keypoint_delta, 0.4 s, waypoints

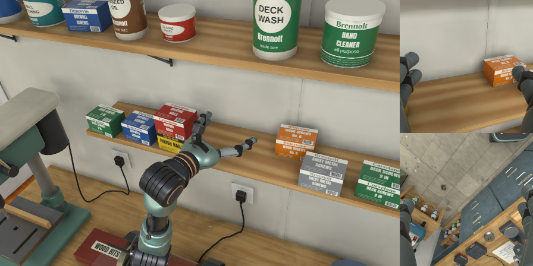R 240 651 -406, 0 100 0, -34 0 94, 126, tips 0 -75 146, 12 74 147, -12 74 147. L 24 543 674, 61 8 79, 78 9 -62, 114, tips 0 66 146, 12 -65 147, -12 -65 147. Camera 685, -5 63 78, 100 8 0

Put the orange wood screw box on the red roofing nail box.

R499500499501500500501500500 L667521470468524551431571490t500500500i500500500
